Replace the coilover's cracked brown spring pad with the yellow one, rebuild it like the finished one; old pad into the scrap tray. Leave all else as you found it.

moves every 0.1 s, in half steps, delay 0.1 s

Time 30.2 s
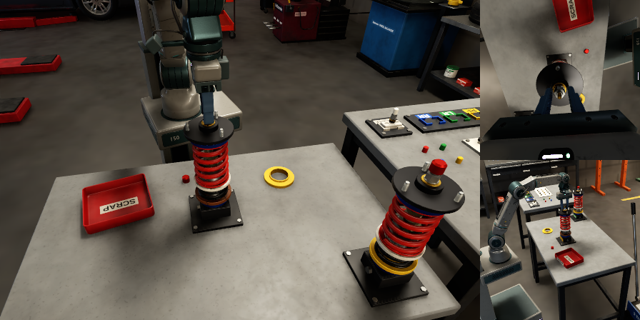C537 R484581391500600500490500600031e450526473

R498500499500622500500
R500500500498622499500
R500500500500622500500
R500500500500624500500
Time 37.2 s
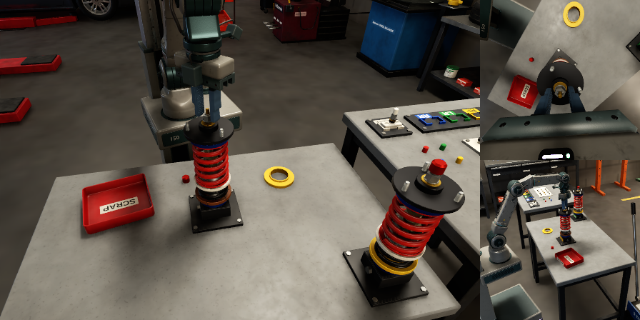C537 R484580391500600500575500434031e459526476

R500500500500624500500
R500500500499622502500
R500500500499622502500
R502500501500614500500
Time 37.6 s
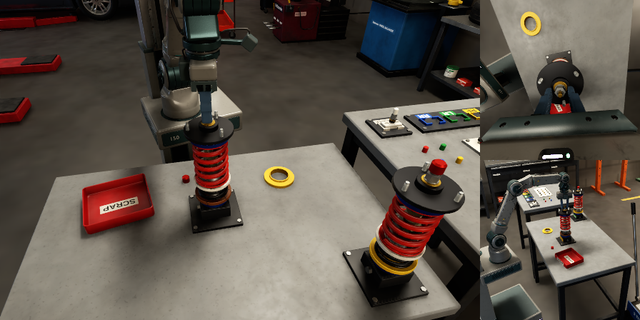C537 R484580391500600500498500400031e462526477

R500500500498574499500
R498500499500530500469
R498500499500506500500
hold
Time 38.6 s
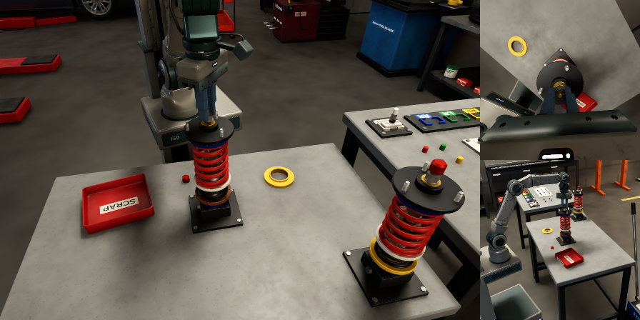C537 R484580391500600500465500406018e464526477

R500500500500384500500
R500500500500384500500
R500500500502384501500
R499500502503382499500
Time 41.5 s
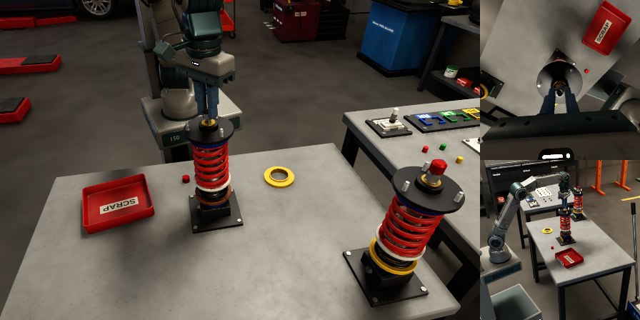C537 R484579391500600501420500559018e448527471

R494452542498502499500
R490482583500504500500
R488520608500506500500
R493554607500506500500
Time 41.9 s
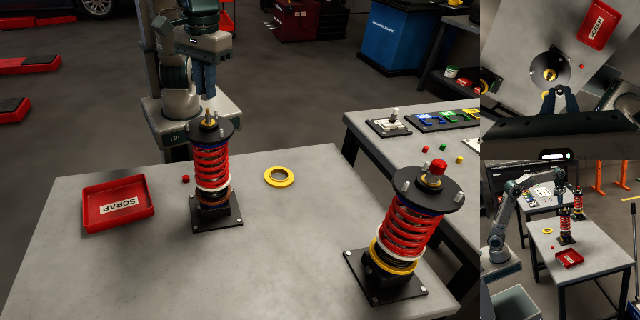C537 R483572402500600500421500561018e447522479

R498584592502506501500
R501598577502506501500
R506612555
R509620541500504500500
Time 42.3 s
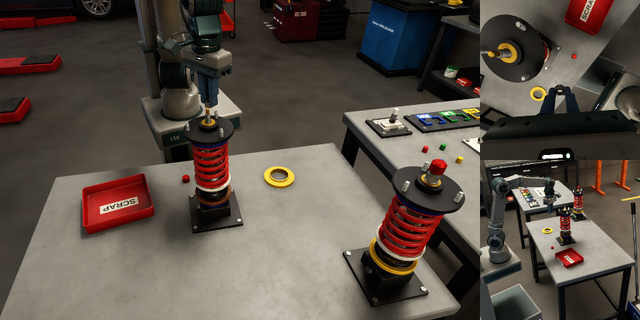C537 R483589420500600500423500564018e446516498

R511624529500506500500
R511624523500506500500
R512624521500504500500
R512624521500504500500
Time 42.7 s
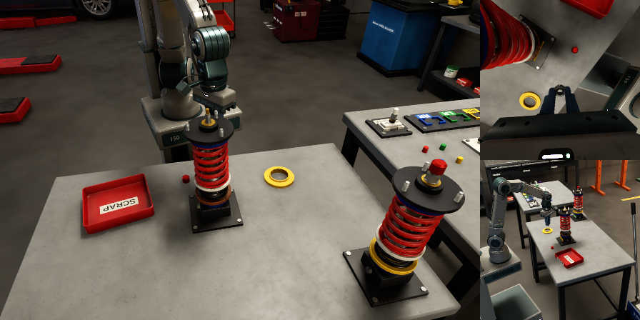C537 R485615426500600500426499567018e447516496

R512624519498504499500
R511622517498504499500
R508606513
R504586508
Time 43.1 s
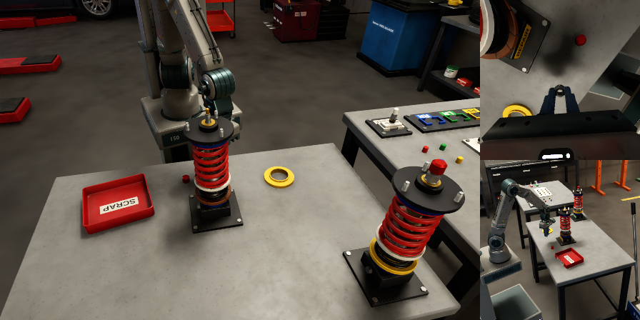C537 R487641430500600500428500569018e449521484

R501558503
R500538500
R500518500
hold
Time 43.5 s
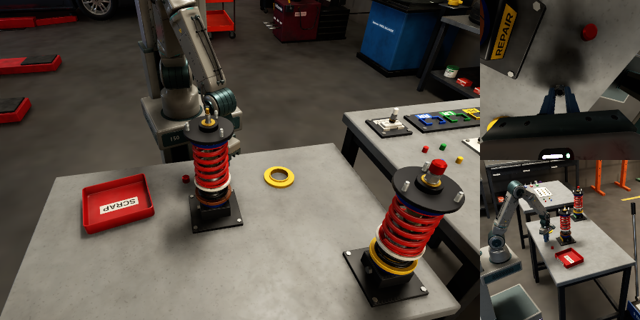C537 R488652430500600500428500569019e452525475

hold
R500502500
R500500500500500500516
hold
hold
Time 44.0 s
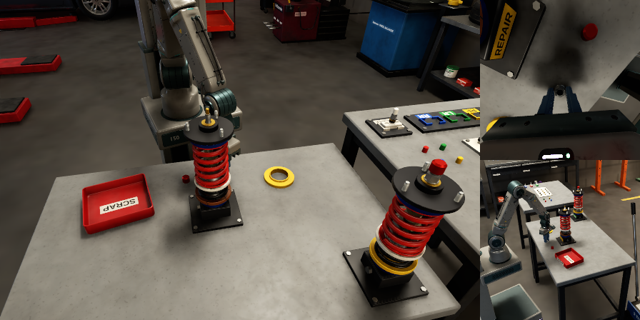C537 R488652430500600500428500569034e452526474

hold
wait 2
R500470500
R499442496496500505540
R500424477478496522540
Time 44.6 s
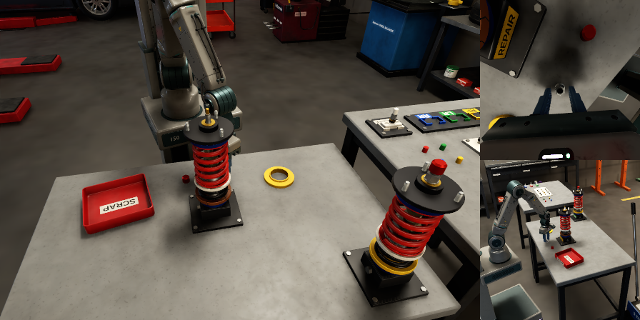C537 R488648430499600500428500569034e452525476

R503420454456492542540
R506416441442488552536e550486551
R504414438435488554500
R504414434432488555500
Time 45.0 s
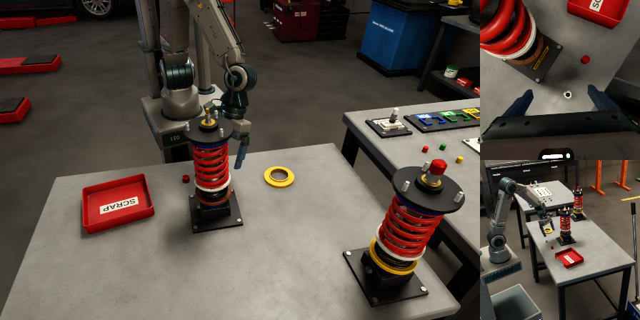C537 R488632421473591469424499565110e458520487

R510412436430488554500
R511410436429488554500
R510412436430488550500
R493434422441490541500
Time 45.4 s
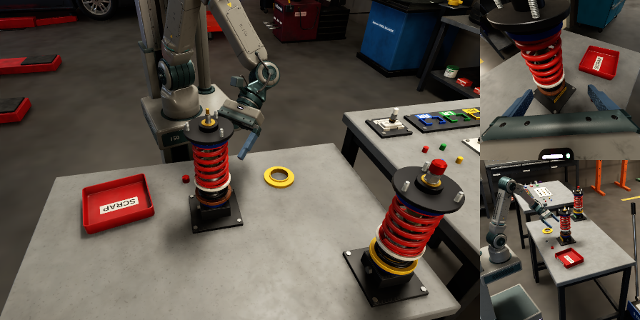C537 R490614409449551431419500559110e468522489

R475462407455492531500
R462490413475496519500
R461508434
R467512455497498501500
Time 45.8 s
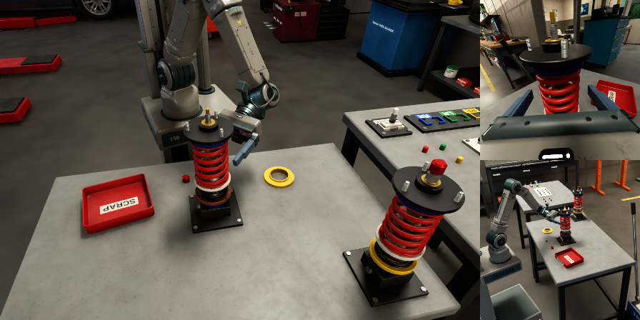C537 R485607392446521419417500556110e476527482

R478508467
R489504483
R496502494
hold
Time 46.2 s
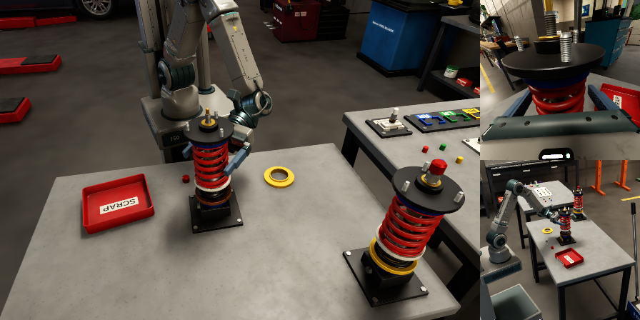C537 R481609386446521418417500555110e475529478

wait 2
R500504500
R501508498500500500460
R501506498500500500460
R500502500500500500460
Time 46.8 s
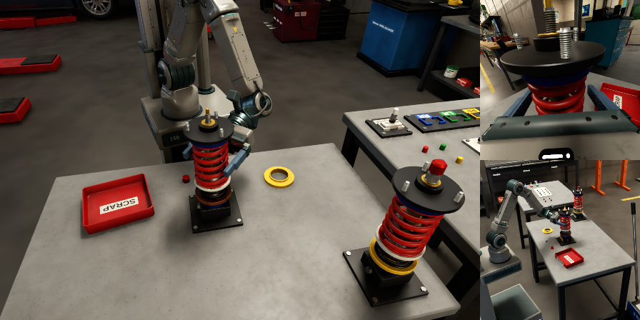C537 R481610386446521418416500555095e475530477

R500500500500500500490
R500500500500500500490
R500500500500500500490
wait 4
R500478500
R500452500
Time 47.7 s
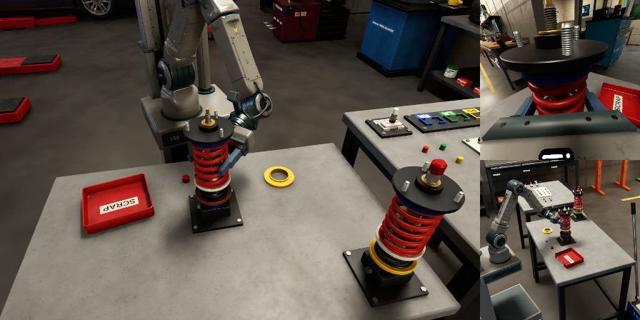C537 R481610386446521418416500555080e476530477

R500418500
R499400502
R499388502
R499386502
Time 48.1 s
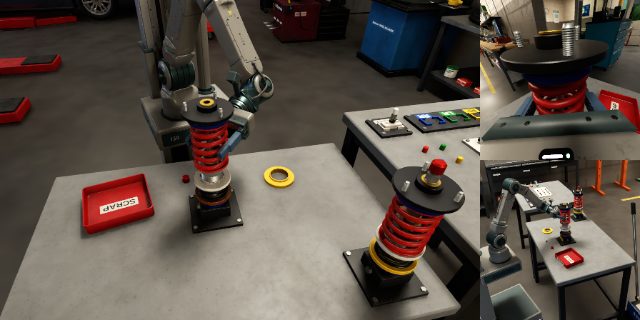C537 R481595386446522418416500555080e471525484

R499386502
R501390503
R502390501
R499396502
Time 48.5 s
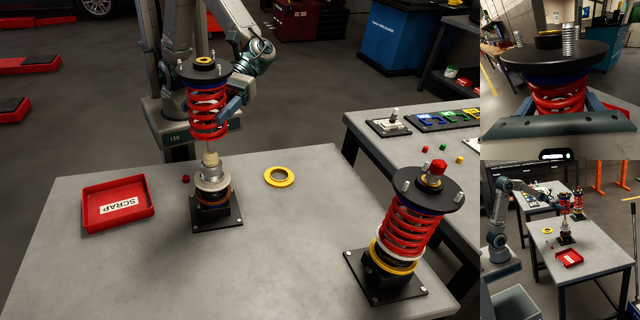C537 R481573386446522418416500555080e464519493

R499414502
R499438502
R501464503
hold
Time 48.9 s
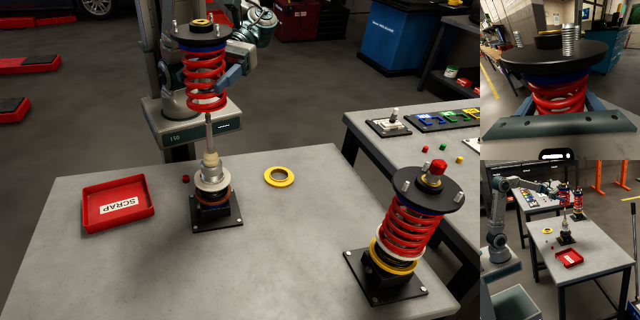C537 R481558386446521418416500555080e460517499

R499494502
hold
R504494501
R524486498
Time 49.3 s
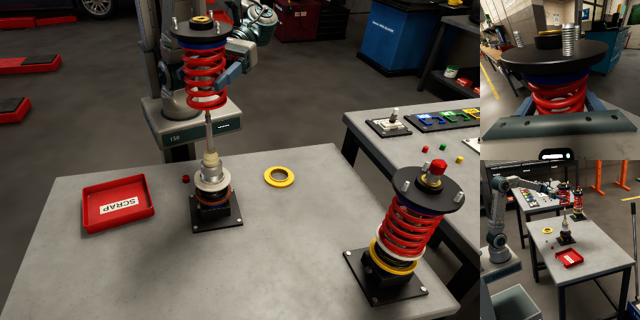C537 R481558386446521418416500555080e460517499

R551482494500496500500
R580492483499492502500
R594510473497490501500
R590540461498490499500
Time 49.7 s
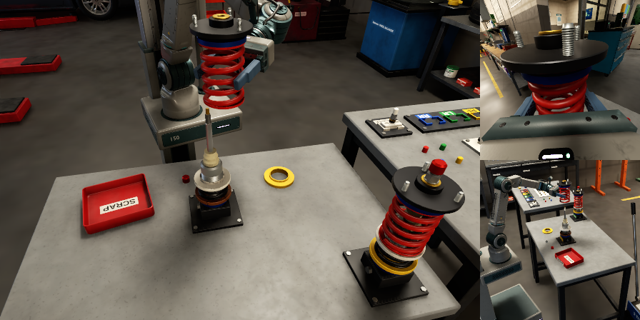C537 R492557383449521417415500552080e463518496

R573564455500490500500
R550582454500492500500
R537592455500492500500e537540443
R527596459498492499500
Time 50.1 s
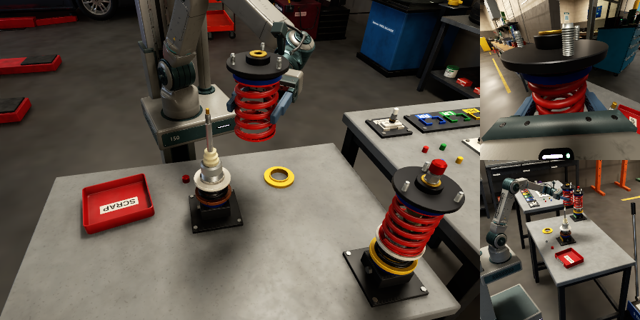C537 R507572374454521414412500547080e474526484

R523598457498492499500
R521598457500492500500
R523598457500492500500
R521596458500492500500
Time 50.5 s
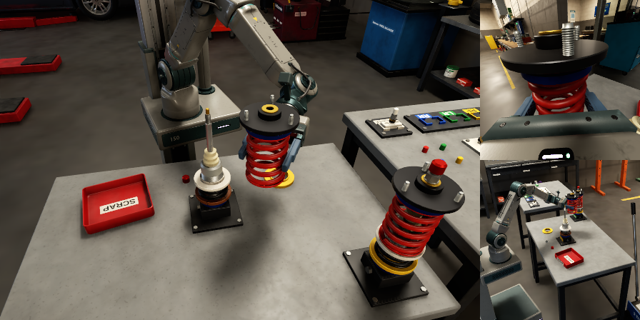C537 R512593364459521411409499542080e482535473

R521596458498494499500
R521596458498494499500
R523598459500492500500
R520598460500492500500e525576452
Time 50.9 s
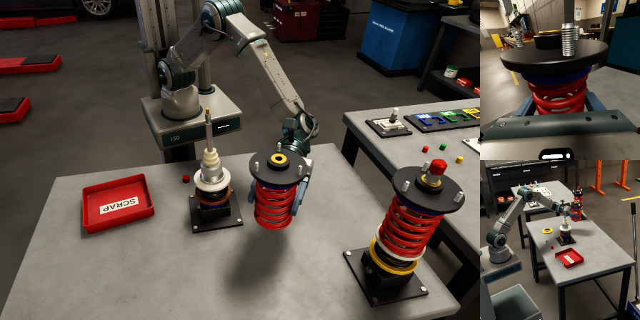C537 R517615355463521409407500537080e489548463

R516596465498494499500e523578453
R510586476
R504568489
R498546499
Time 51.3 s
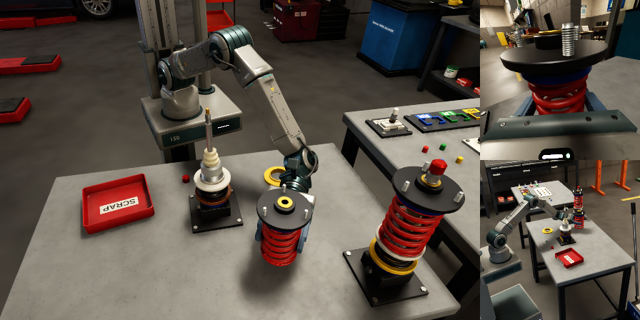C537 R521635348467521408406500534080e495564454

R497528501
R499510504
hold
hold
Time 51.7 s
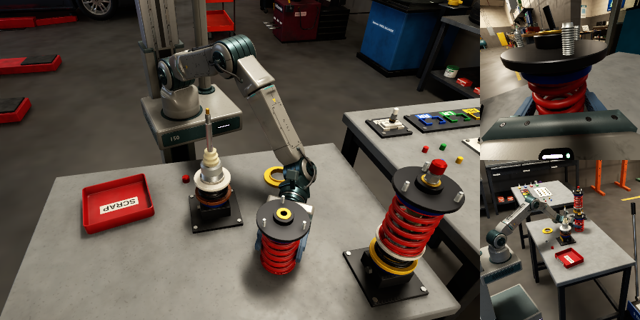C537 R521641348467521408406500534080e497570452

R499498504
R497502501500500500531
R497500501
hold
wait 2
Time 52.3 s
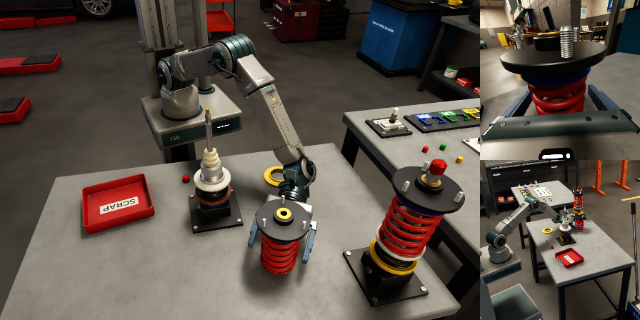C537 R521640348467520408406500534110e497570452

hold
hold
R510496527
R519488555
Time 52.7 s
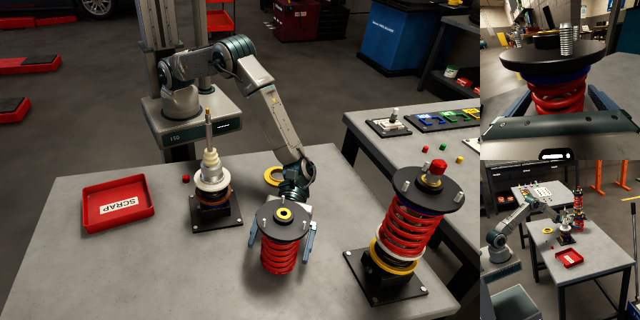C537 R521641349467521408406500534110e497570452

R527478588
R521474605502500501500
R501470614504504499500
R474466614508508496500e479424548
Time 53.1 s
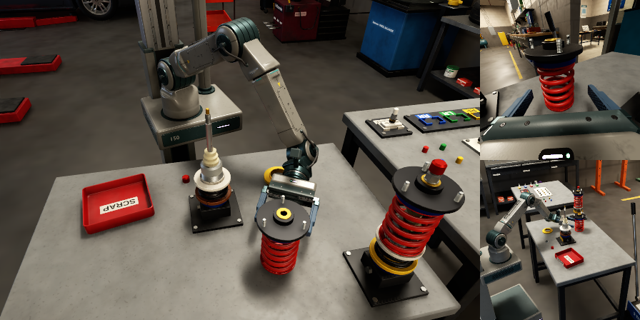C537 R525637367467521408406500533110e499561460

R453464611510510495500e465420547
R443464609510510495500e460420550
R436466607511510498500e456424553
R424472599511510498500
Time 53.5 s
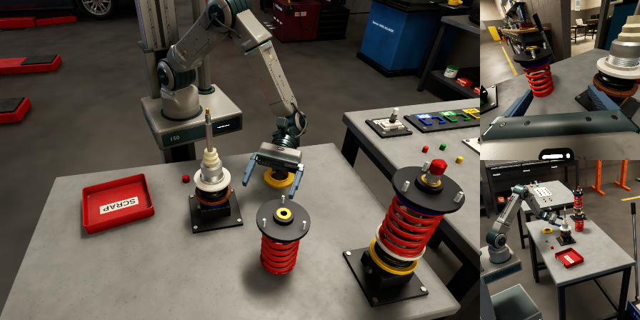C537 R516630390463528411408500539110e494545470

R407478580510512495500
R396488557510512495500
R394504506510510497500
R406518459507506498500
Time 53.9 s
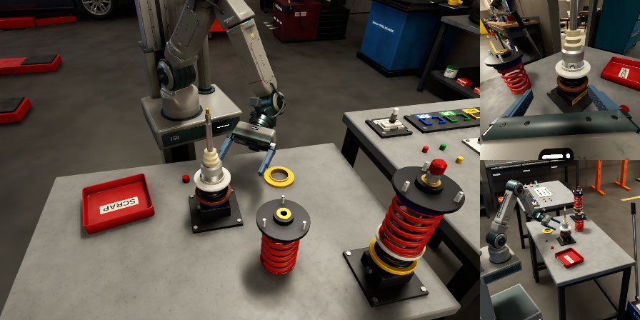C537 R498626405458535416410500545110e483532479

R429524435
R455520440
R474512453
R482506466
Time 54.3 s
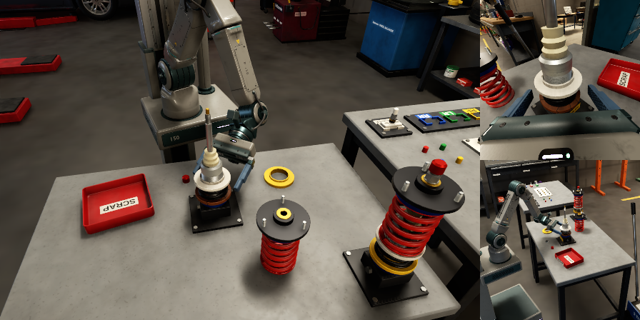C537 R485630393457537418411499546110e478532475

R489502482
hold
hold
hold
hold
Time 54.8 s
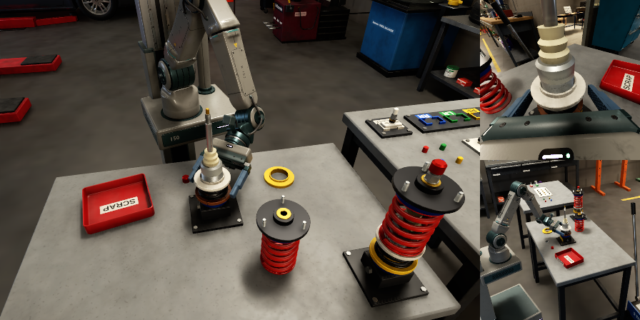C537 R483631389457537418411499546110e477534472

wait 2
R502500501501500498460
R502500501501500498460
R500500500500500500460
R500500500500500500460
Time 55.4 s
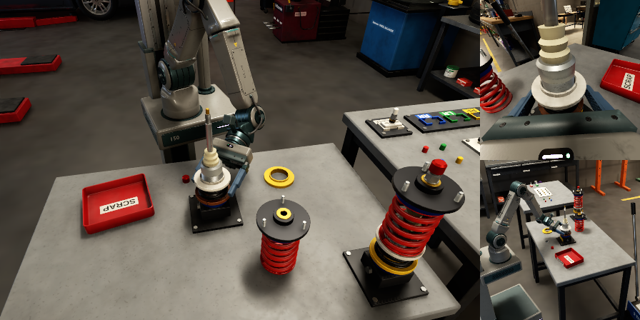C537 R483631389457538418411500546080e477533472

R500500500500500500490
R500500500500500500490
R500500500500500500490
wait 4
R498472499
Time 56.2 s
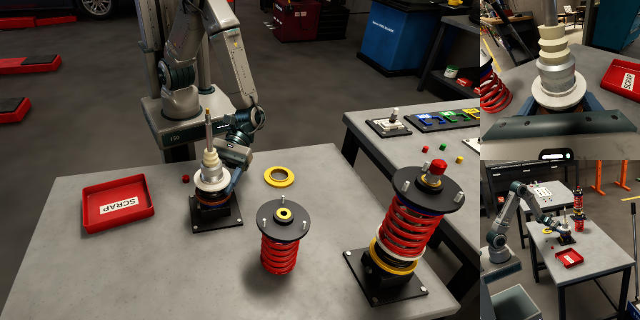C537 R483631389457538418411500546075e477534472

R498442499
R498414499
R500402500
R500394500
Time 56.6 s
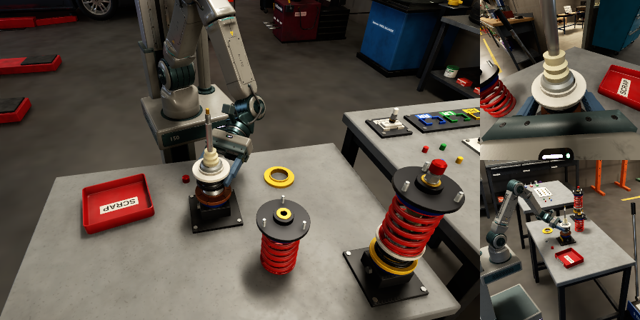C537 R483621389457538418411500546075e473528478

R499386502
R500380500
R501372498
R500368500
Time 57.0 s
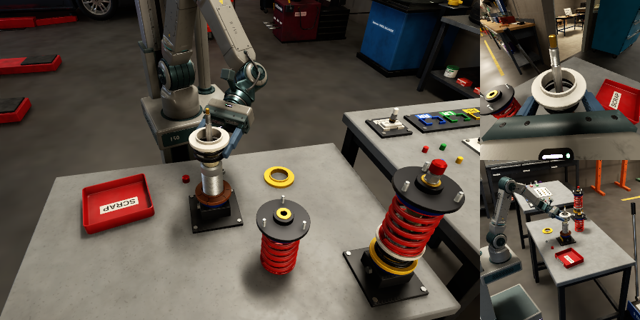C537 R483598389457538418411500546075e464520491

R504368499
R526376498497498501500
R553396495497494501500
R587454494499488502500
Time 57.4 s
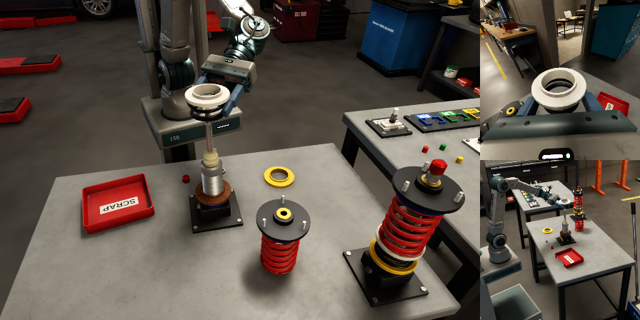C537 R485571389458538418411500546075e458516501

R606514492500484500500
R611562490500484500500
R604582492498484499500
R593592494498484499500
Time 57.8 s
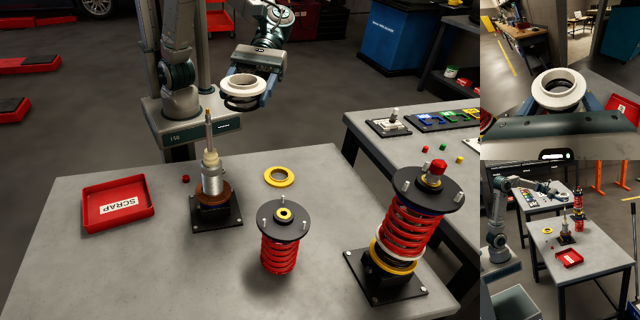C537 R505571388465538414407500537075e464519495

R590598495500484500500
R589600495500486500500e559542446
R589600495500486500500
R587598494500486500500
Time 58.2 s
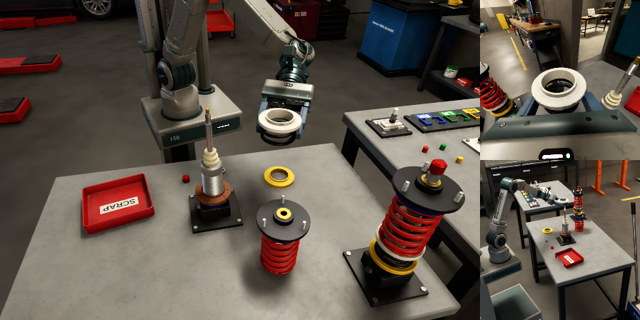C537 R524590387475537411404500527075e476526485

R589596495500486500500
R589598495500486500500
R589600495500486500500
R586598496500486500500
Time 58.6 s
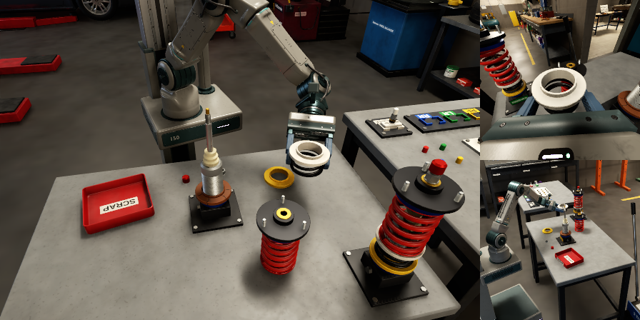C537 R542611385483538409402500518075e490538476

R586598496500486500500
R584600495498486499500
R578600495498486499500
R554592497e541578478
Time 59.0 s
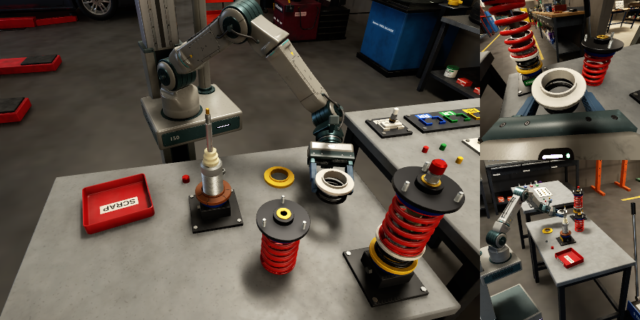C537 R560632384492538408400500509075e504554470

R526578498500496500500
R507556498
R502536501
R500516500
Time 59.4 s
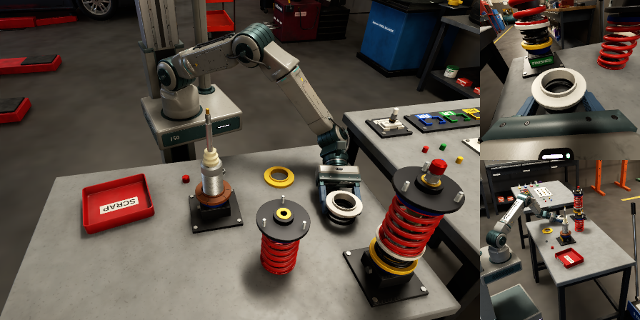C537 R567649384495537407400500505075e511568467

hold
hold
hold
R498500499500500500535
hold
